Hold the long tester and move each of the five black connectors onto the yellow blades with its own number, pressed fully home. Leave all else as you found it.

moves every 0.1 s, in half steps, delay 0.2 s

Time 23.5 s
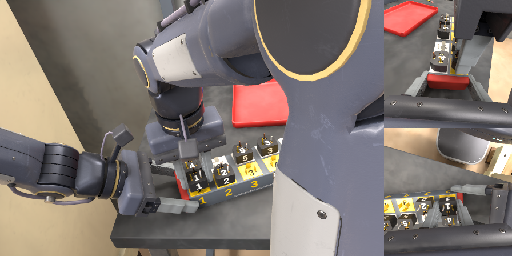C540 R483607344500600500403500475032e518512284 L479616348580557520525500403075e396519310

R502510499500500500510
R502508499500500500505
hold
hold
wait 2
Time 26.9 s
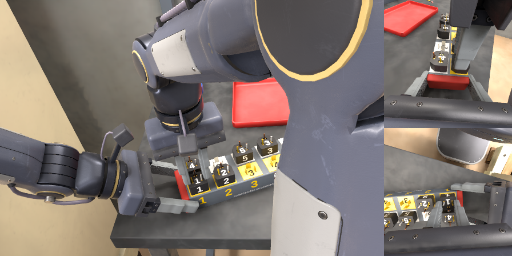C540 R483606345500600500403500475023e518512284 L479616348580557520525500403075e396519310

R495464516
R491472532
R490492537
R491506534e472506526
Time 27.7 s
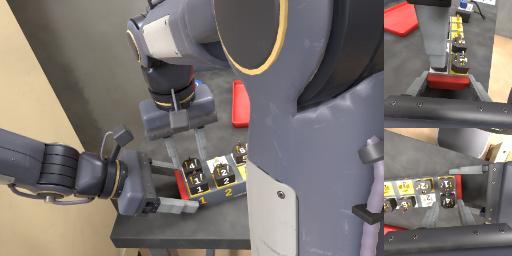C540 R481604353500600499403500475037e514514289 L479616348580557520525500403075e395519309

R502520499
hold
hold
hold
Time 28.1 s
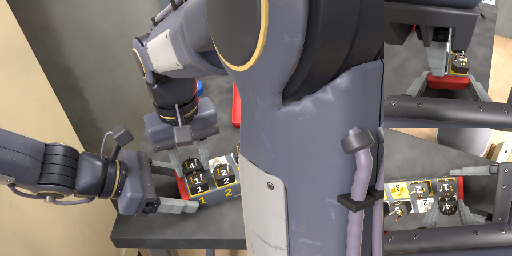C540 R481609353500600500403500475037e512514291 L479616348580557520525500403075e395519309

R499500498500500500463
hold
hold
hold
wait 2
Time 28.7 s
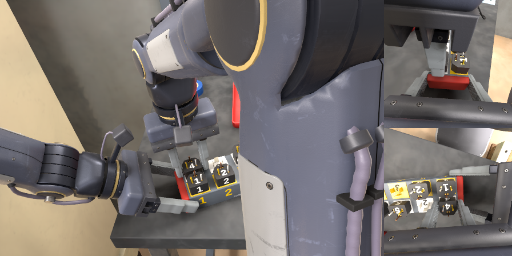C540 R481609353500600500403500475033e512514291 L479616348580557520525500403075e395519309

R502496499501500504500
R502494499498500511500
R502490499501500504500
R499490498505502484500
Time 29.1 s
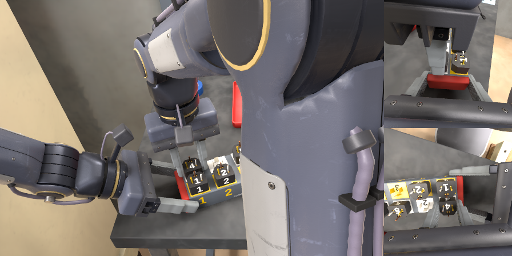C540 R481609353497600499403497475032e514514291 L479616348580557520525500403075e395519309

R499490498505500484500
R499490498497500512500
R502490499496500518500
R502490499503500490500
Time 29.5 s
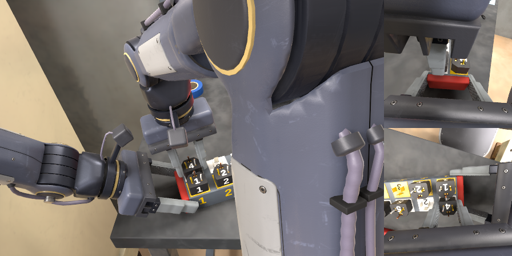C540 R481609353503600501403503475032e511514291 L479616348580557520525500403075e395519309

hold
R499490498497500510500
R502490499496500518500
R502490499504500492500
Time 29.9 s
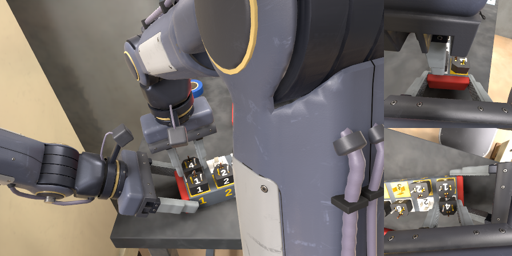C540 R481609353500600499403500475032e513514291 L479616348580557520525500403075e396519309

hold
R499490498499500508500
R502488499
R502488499501502492500
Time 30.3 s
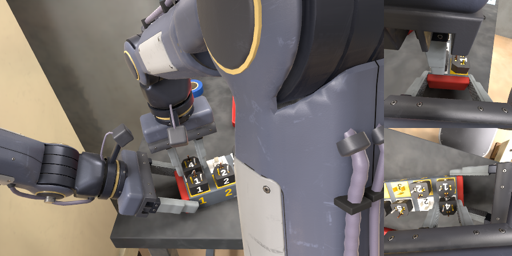C540 R481608353501600500403501475032e513514291 L479616348580557521525500403075e396519309

R496488498505500484500
R499490498500500510500
R502490499496500518500
R502492499503500490500
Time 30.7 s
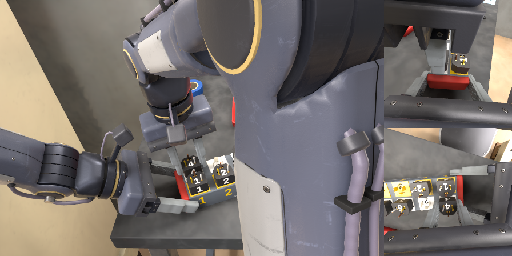C540 R481608353500600500403500475032e513514290 L479616348580557520525500403075e395519309

R499492498504500482500
R499496498497500510500
hold
R503500498503500490500
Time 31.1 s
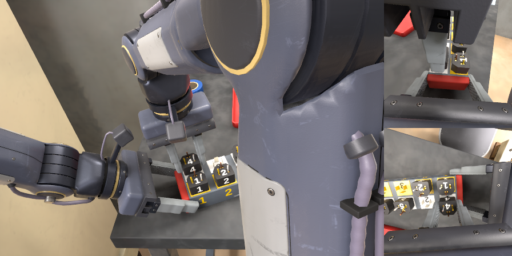C540 R481606353500600500403500475032e513514290 L479616348580557520525500403075e396519309

R498498497506500478500
R498496497502500493500
R504496499497502510500
R504498499497500510500
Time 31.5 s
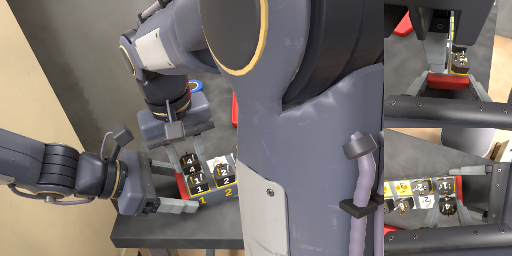C540 R481606353505600502403506475032e512514290 L479616348580557520525500403075e396519309

hold
R499498498
hold
R500488497
R500470497
